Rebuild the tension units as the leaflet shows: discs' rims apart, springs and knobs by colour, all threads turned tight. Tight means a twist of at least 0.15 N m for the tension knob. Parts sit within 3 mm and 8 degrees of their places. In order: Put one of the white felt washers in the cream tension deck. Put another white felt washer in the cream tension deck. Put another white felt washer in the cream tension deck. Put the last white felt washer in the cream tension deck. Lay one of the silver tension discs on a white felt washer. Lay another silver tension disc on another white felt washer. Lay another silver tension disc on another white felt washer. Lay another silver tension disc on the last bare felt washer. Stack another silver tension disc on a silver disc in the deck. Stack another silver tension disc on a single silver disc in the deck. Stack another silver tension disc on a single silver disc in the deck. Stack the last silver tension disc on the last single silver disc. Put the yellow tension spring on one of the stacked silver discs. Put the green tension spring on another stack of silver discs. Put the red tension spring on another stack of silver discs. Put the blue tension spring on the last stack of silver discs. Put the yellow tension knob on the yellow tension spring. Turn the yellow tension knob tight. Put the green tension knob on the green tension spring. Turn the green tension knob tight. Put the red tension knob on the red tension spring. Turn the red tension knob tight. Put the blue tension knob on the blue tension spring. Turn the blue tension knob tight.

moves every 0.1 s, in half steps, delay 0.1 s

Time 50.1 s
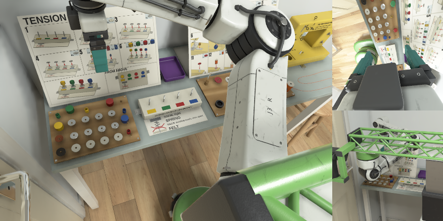C557 R470604354500600500470500595094e551566335

hold
B497499500
B491497500
B482494500
B473490500
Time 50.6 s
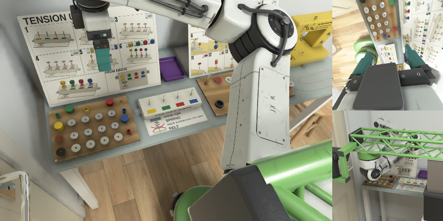C557 R473604356500600500470500595094e555566338

B466487500
B460485501
B454484501
B449482500
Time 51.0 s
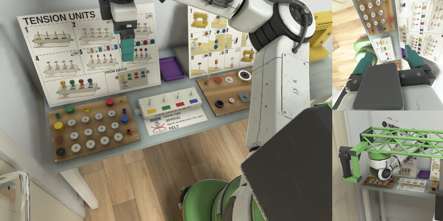C557 R488604368500600500470500595094e570566350

B447481500
B447481501
B448481501
B450482500
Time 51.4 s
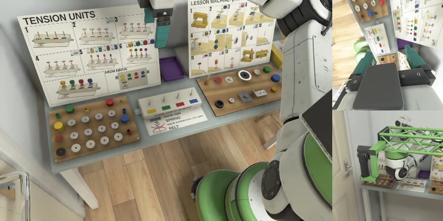C557 R508604383500600500469500595094e589566365

B454484500
B460486500
B467488500
B475491500
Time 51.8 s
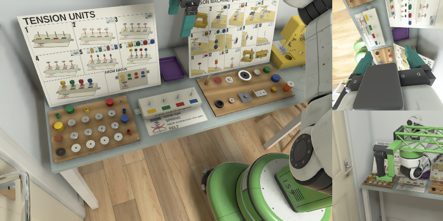C557 R523604395500600500469500595094e605566376

B484495500
B493498500
hold
hold
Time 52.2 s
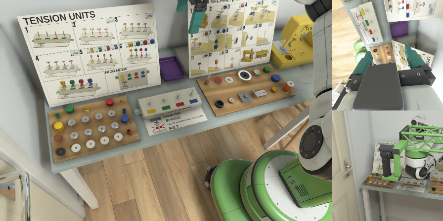C557 R527604397500600500469500595094e608567379

R493508488500506500493e501484496
R484518477500516500500e497470493
R470534459500530500500e488478497
R459548442500542500493
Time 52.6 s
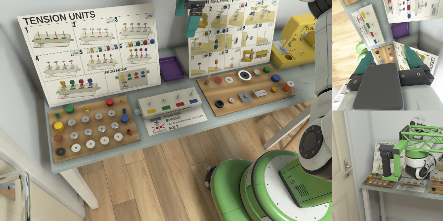C557 R523608393500600500481500598087e607562378

R449556431500546500493
R447558427500548500493
R447560427499550502493
R449560428499550502493e450526510
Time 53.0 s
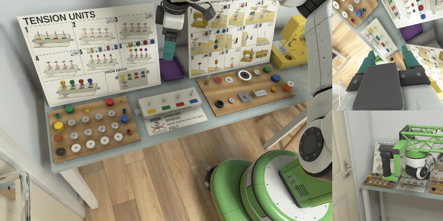C557 R512620377500600500517500599073e598565380

R449558428500550500493
R447560427500552500493
R447558427499552502493
R447558427499550502493
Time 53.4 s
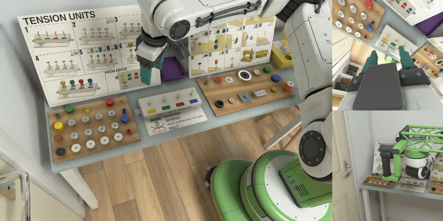C557 R501633362500600500552500585059e584570381

R447560427500550500493
R447560427500550500493e420522491
R451562429500550500493
R453566433499546502493
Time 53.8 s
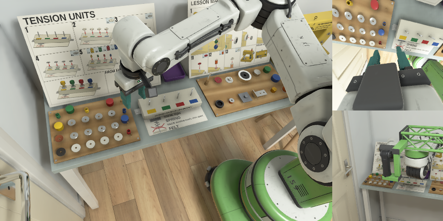C557 R490647346501600500580499560045e567575379

R457576441499542502493
R463580450500536500492
R474578464500524500500e457548486
R485568478501514503500
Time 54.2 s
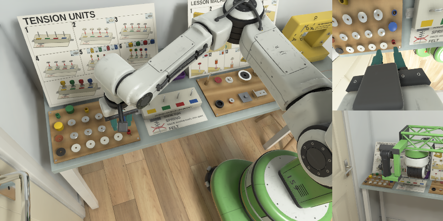C557 R482664335501600500593499538034e555587376

R494548491501508503500
R498530496
R500514500
R500504500
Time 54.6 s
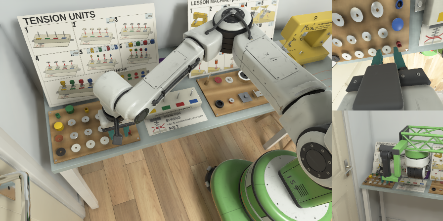C557 R481671334500600500594500534034e553592375

hold
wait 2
R497508501
R496518499
R496520499
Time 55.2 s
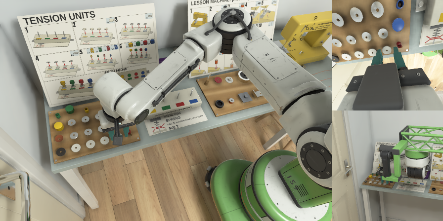C557 R480673334500600500594500535034e553593375

R497516501
R500510500
hold
hold
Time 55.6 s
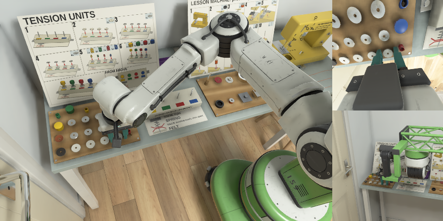C557 R480676334500600500594500535034e553595375

R500498500500500500493
hold
hold
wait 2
R502500501500500500494
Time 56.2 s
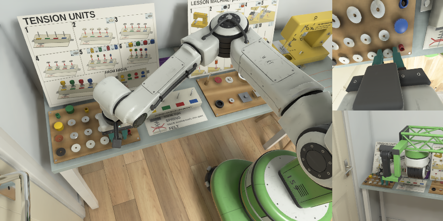C557 R480676334500600500594500535028e553595375

hold
R500500500
R500500500500500500494
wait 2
R500486500
R500468500e503474502
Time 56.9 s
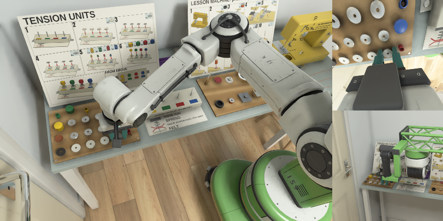C557 R480676334500600500594500535027e553594375

R506446506e508460505
R512432515e520454510
R527438535
R541452558
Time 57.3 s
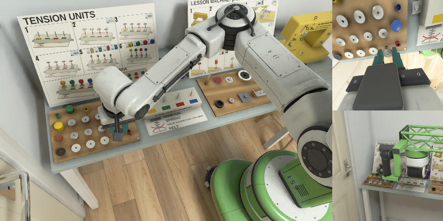C557 R482664336499600500594500535027e558586377

R554476571
R558488579e582480520
R560494580
R558494576
